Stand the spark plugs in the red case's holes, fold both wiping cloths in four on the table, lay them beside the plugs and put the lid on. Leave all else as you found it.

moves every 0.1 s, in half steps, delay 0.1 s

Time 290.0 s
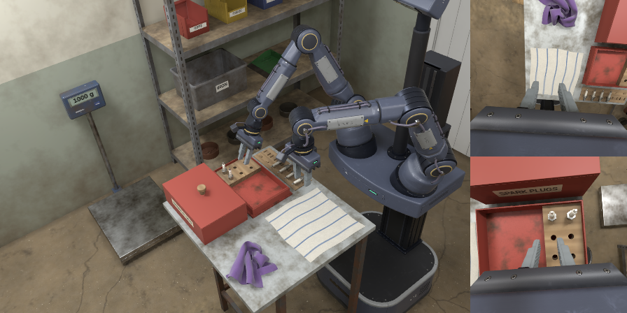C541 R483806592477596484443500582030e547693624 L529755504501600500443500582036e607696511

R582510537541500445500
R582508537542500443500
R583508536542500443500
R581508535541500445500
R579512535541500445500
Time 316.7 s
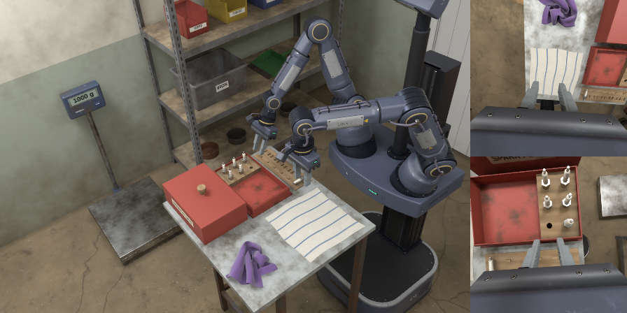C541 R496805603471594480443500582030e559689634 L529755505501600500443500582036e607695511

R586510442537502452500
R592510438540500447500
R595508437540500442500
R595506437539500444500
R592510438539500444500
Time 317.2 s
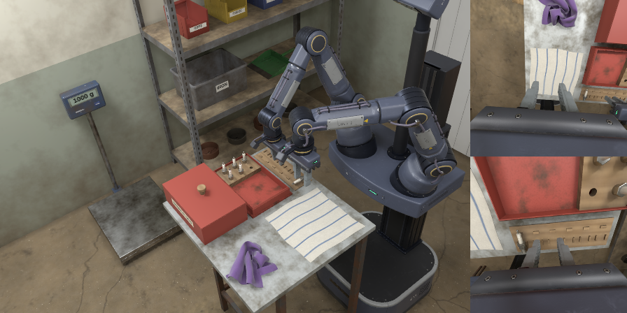C541 R518808588516598512443499582030e551691616 L529755504500600500444500583036e607696511

R585514443536502445500
R564532462535502448500
R540554481532500453500
R518548496519500469500
hold
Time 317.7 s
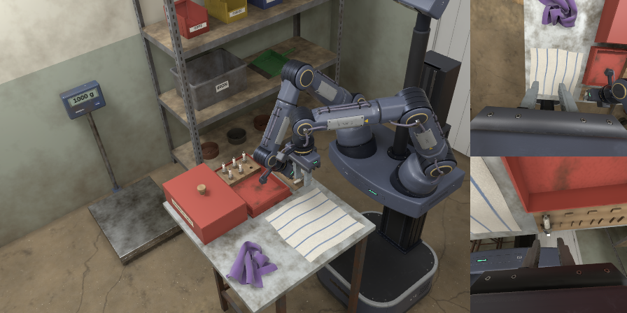C541 R533816577556573540443499582030e535708589 L529755504500600500443500583036e607695511

hold
hold
R502500501500500500500
hold
R502504501
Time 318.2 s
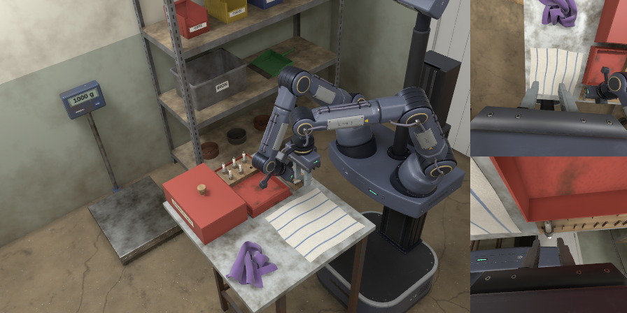C541 R534818577558571540443500582030e532712586 L529755504500600500444500583036e607695511

R499516502
R499530502
R498536499
R500532500
R500516500
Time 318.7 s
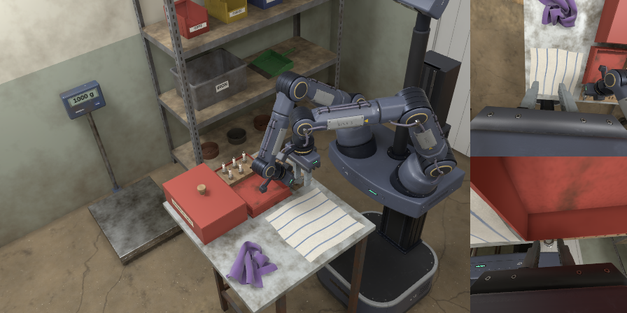C541 R533825577558571540443500582030e529717584 L529755504500600500443500583036e607695511

R502504501
hold
hold
R502498501500500500470
hold
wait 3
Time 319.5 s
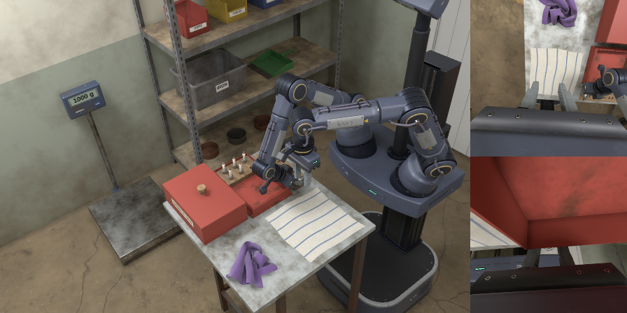C541 R533825577558571540443500582015e529718583 L529755504500600500443500583036e607695511

hold
hold
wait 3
R496454500488500518500
R486414501476500537500
R466416513465500549500
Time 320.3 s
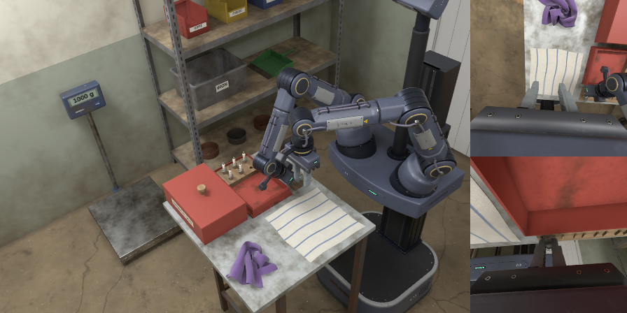C541 R532819577552578536443500582010e532713586 L529755504501600500444500583036e607696511

R443446526463500553500
R422470535459500555500
R414482538460500558500
R415486540460500558500
R416484539460500558500
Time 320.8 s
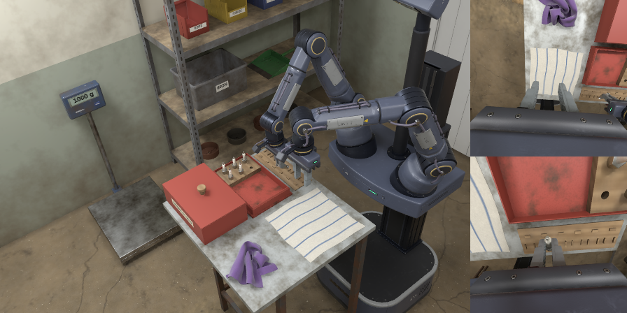C541 R515808585506600504443500582010e550692613 L529755505501600500443500583036e607696511

R416482539460500558500
R417480537462500554500
R440484527472500539500
R465490518484500525500
R478494511489500517500
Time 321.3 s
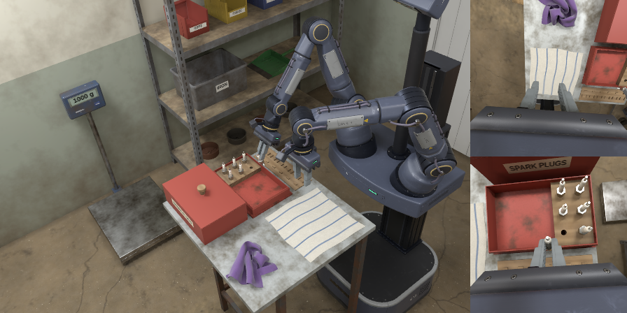C541 R495804594462589474443500582010e558690633 L529755505500600500443500583036e607696511

R484496509491500513500
R484496509491500513500
R483494511491500513500
R483494511491500513500
R484500509490500515500
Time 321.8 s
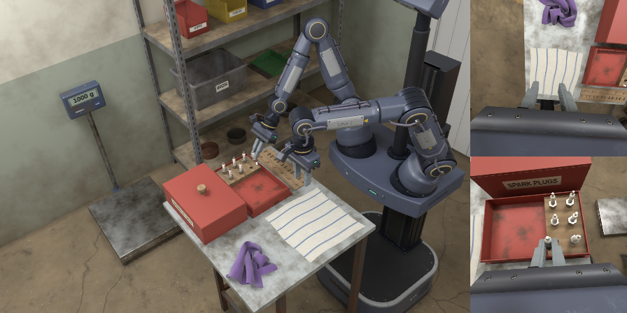C541 R490804596453582467443500582010e557692640 L529755505500600500444500583036e607696511

R485518508488500518500
R485528508485500519500
R491518504488500514500
hold
hold
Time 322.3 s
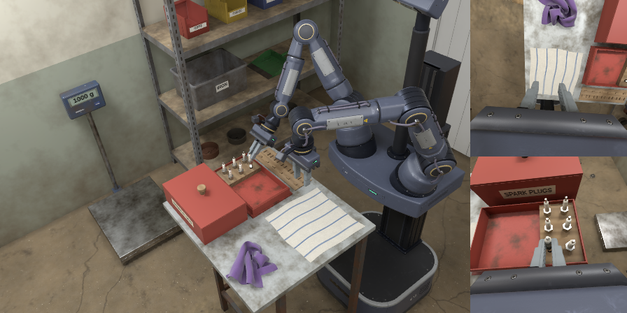C541 R486808598443571460443500582010e550701654 L529755505501600500444500583036e607696511

hold
R503500499
R502504501
R502508501503502499500
R502508501
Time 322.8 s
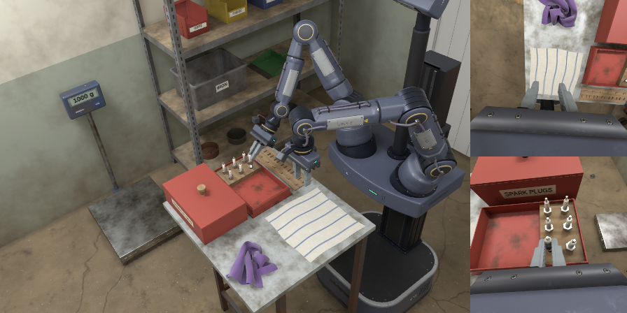C541 R487809598443572461443500582010e549701653 L529755505501600500444500583036e607696511

R503508499
R503508499
R503508499
R502508501
R502510501
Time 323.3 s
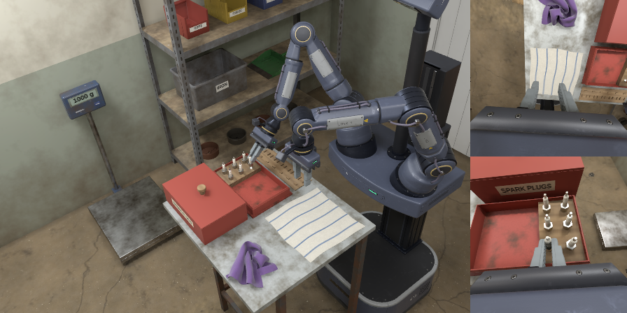C541 R487811598443572461443500582010e547702653 L529755505500600500444500583036e607696511

R503508499
R503508499
R503508499
R503508499
hold
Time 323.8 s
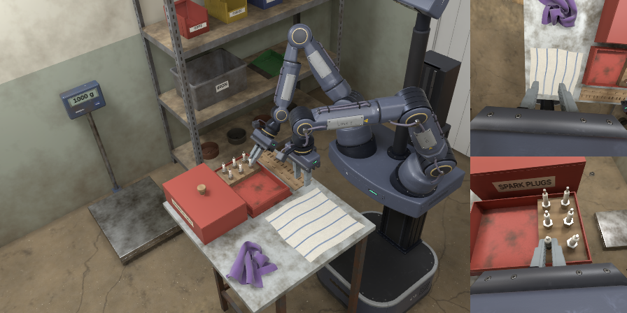C541 R487814598443572461443500582010e544704654 L529755505500600500443500583036e607696511

hold
hold
R503498499500500500526
hold
hold
hold
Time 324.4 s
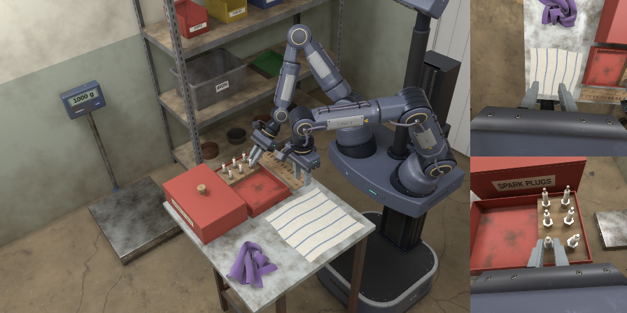C541 R487814598443572461443499582024e544705653 L529755505501600500443500583036e607696511

hold
hold
R505484503500498500500 L505510496500508500500
R517442507500496500500 L506542485500534500500
R530416500504490500500 L510570473500556500500
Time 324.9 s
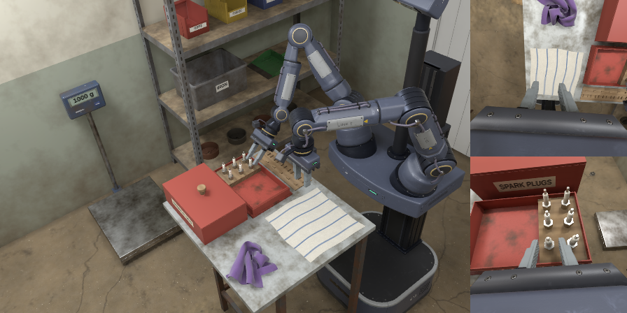C541 R487812598443572461443500582036e545704654 L529757504501600500448500585036e607696510

R532438470514474499500 L512578470501562503500
R525476441522460496500 L509572475501556503500
R515494429525456495500 L505566478500552500500
R515498431524456497500 L507562479500550500500
R515500433524458497500 L508560477500548500500
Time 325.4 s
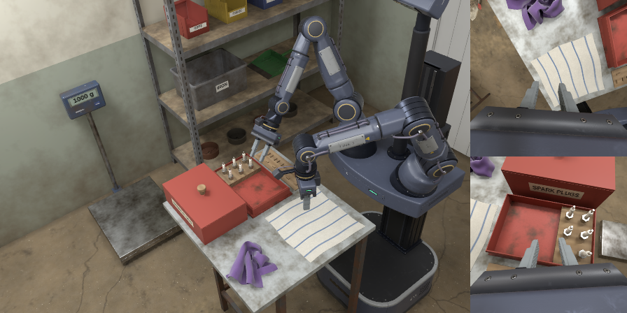C541 R493802587457580459422490562036e556694646 L530776497500600500497500600036e607699503

R517502425525454495500e463506460 L508566477499554502500
R518504412531446494500e448516458 L508580472499564502500
R517504409532442495500 L509586471500566500500
R519504406534440496500 L510588469500566500500
R519504406535440494500 L511586472500560500500
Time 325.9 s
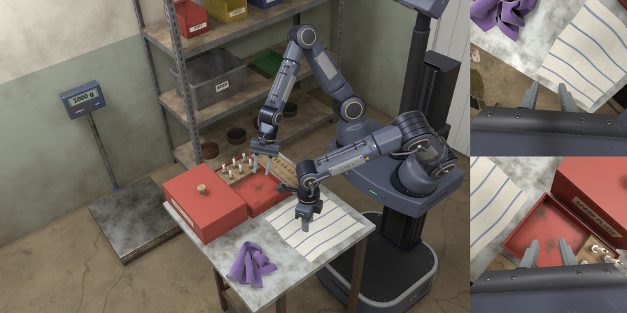C541 R496803566479592467403484516036e545696634 L532796490500600500549500587036e604705495

R519506406533440493500 L510582473500554500500
R517512414531444494500 L508578477500546500500
R517522423527452496500 L507576479499540502500
R515534431522460496500 L506554485499526502500
R512544436518466496500 L504524493
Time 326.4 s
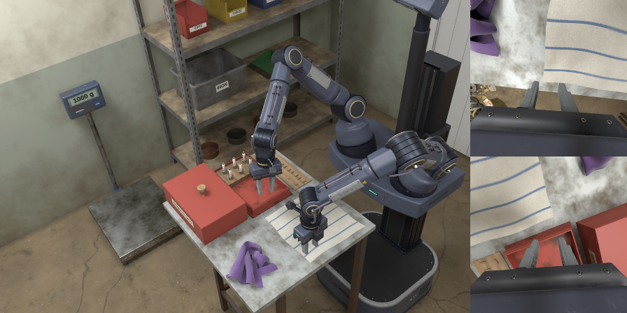C541 R500807543496599488407492464036e529707615 L533818484500600500581500558036e599715487

R509552441515470497500
R509556446514474499500 L502498501500500500500
R506540464509482500500
R504518484
hold
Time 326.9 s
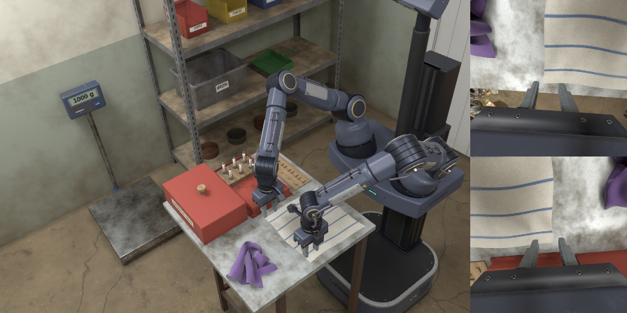C541 R501819530500600500418500443036e522720595 L533819483500600500583500556036e599716486

hold
L502498501
hold
hold
R501498503 L501498503
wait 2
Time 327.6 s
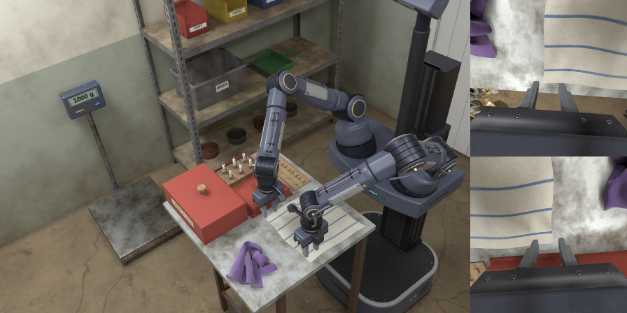C541 R502819530500600500418500443036e522720595 L533819483500600500583500556036e599716486

hold
R499522502 L498520504
R498542504 L495538504
R498542504 L495540504
R499526502 L498526504
R501520503 L501520503
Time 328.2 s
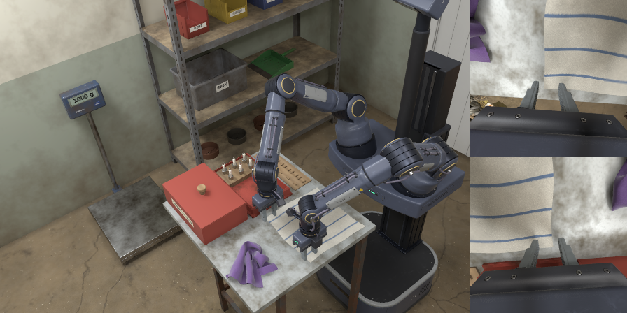C541 R501826530500600500418500443036e520724593 L532825484500600500583500556036e596720485

R502520501 L502518501
R502512501 L502512501
L502504501
hold
hold
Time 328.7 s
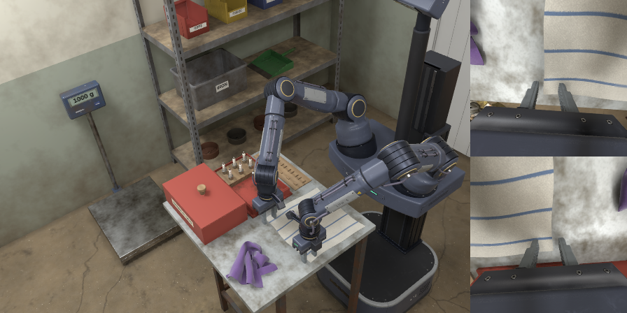C541 R501829530500600500418500443036e519725592 L532829484500600500583500557036e594722485

R502506501500500500464 L502502501500500500464
hold
hold
hold
hold
hold
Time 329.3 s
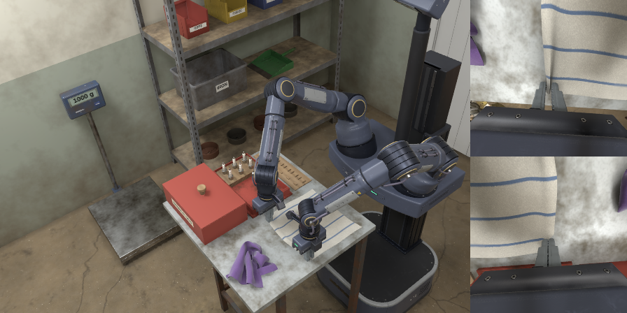C541 R501829530500600500418500443000e519726592 L532829484500600500582500557002e594722485

hold
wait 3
R501494503500500500540
R503482504500500500540
R504472502500500500540
R504470500500500500540
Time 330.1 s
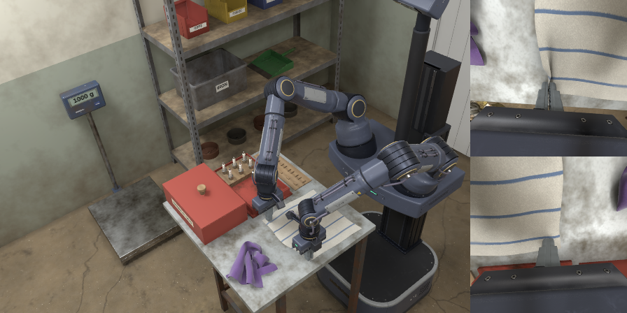C541 R501828531500600500418500443000e520725593 L532829484500600500582500557002e594722485

R503480499500500500540
hold
hold
hold
hold
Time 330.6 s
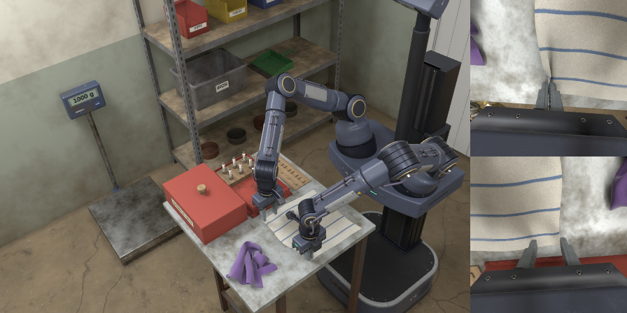C541 R501824530500600500418500443042e521723594 L532829484500600500582500557002e594722485

hold
R491510491499500502497
R484522483499498502500
R489528487502498501507
R496526495
R501514498
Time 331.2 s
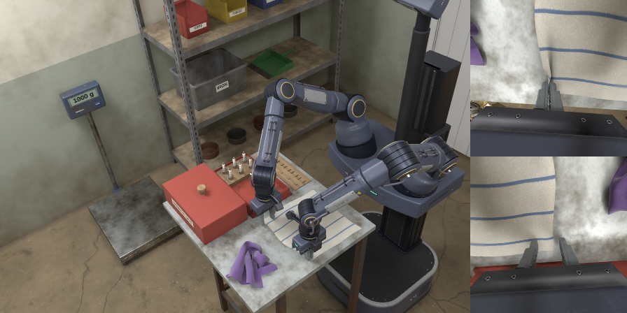C541 R499828528500600501418500443039e520726591 L532829484500600500582500557002e594722485

hold
R502504501
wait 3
R502504501497500501461
hold
hold
R502504501500500500500
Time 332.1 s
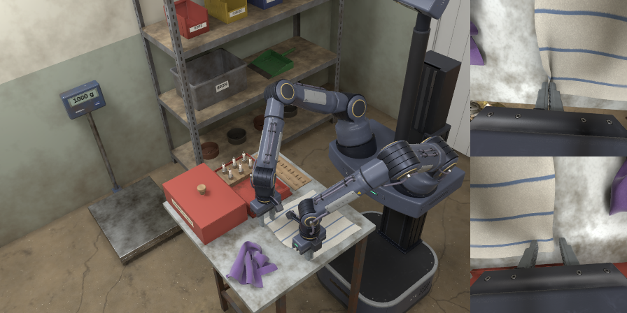C541 R499829528500600500418500443032e519727590 L532829484500600500582500557002e594722485

hold
hold
hold
hold
hold
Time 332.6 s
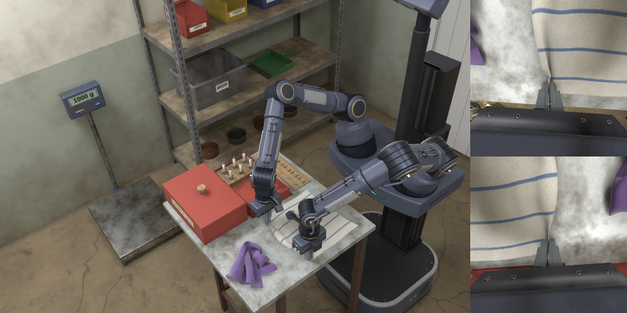C541 R499829528500600500418500443002e519727590 L532829484500600500582500557002e594722485

hold
R512472511 L515468510
R525438520500498500500 L527436521
R540418531 L539416532499498502500
R550424538500496500500 L549424540500496500500
R560440546e526448553 L559438547500496500500
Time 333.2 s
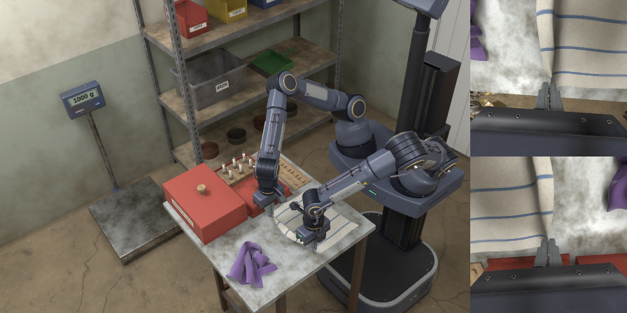C541 R503819531499600500419499442002e523719595 L537819488500600500582501557002e601713487

R564456550501496498500e527454551 L566454554501496498500
R571474558501496498500e529456547 L574472560501494498500
R575490559500496500500 L575490563
R570512556500496500500 L573514559500496500500
R560528548501496498500 L564530550500496500500
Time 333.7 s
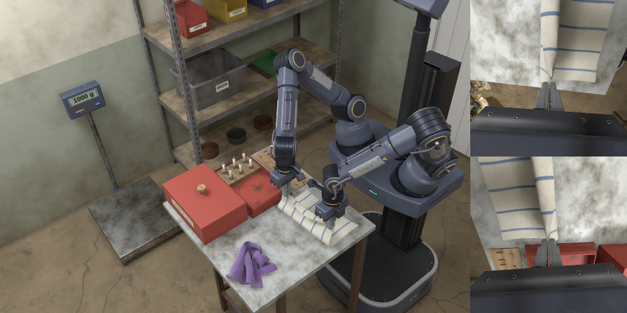C541 R520809544499600500421499439002e531706608 L554808502500600500580500560002e615700494

R552540542 L554542543501496498500
R548546537500498500500 L547548539501496498500
R546550534500496500500 L545552538500496500500
R542548532 L543548534
R527528521 L529530522
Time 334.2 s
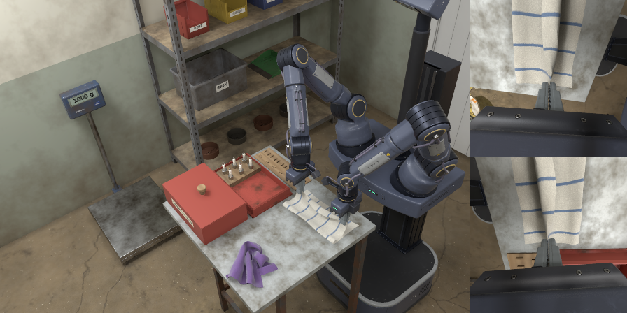C541 R534819555500600500422500437002e533704609 L568819513500600500578500563002e613698497

R511508508 L511510508
hold
hold
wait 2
R500498500500500500534 L500498500500500500534
hold
